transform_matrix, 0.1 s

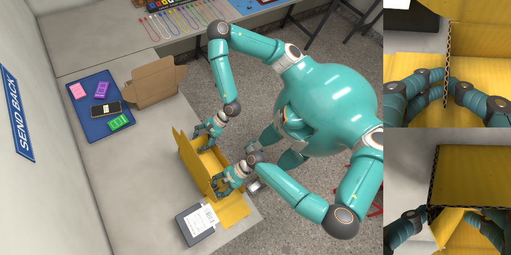R 521 -163 51, 59 -2 -81, -5 100 -6, 37, tips 0 -27 145, 12 28 146, -12 28 146. L 568 53 25, 65 -2 -76, -1 -100 1, 0, tips 0 5 143, 12 -9 146, -12 -9 145. Base. Camera 794 163 956, -28 -40 -88, -87 50 5
right matrix: -0.808 -0.052 0.587 0.521 -0.079 0.997 -0.021 -0.163 -0.584 -0.064 -0.809 0.051; gripper: 0.037; thumb: 0.000 -0.027 0.145; index: 0.012 0.028 0.146; middle: -0.012 0.028 0.146
left matrix: 0.764 -0.011 0.646 0.568 0.000 -1.000 -0.017 0.053 0.646 0.013 -0.764 0.025; gripper: 0.000; thumb: 0.000 0.005 0.143; index: 0.012 -0.009 0.146; middle: -0.012 -0.009 0.145
base: 0.000 0.000 0.000

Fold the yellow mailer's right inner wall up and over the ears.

right matrix: -0.777 0.006 0.629 0.527 0.000 1.000 -0.010 -0.171 -0.629 -0.008 -0.777 0.044; gripper: 0.020; thumb: 0.000 -0.024 0.144; index: 0.012 0.022 0.145; middle: -0.012 0.024 0.145
left matrix: 0.782 -0.009 0.623 0.567 -0.002 -1.000 -0.011 0.056 0.623 0.007 -0.782 0.005; thumb: 0.000 -0.017 0.131; index: 0.012 0.012 0.136; middle: -0.012 0.011 0.137
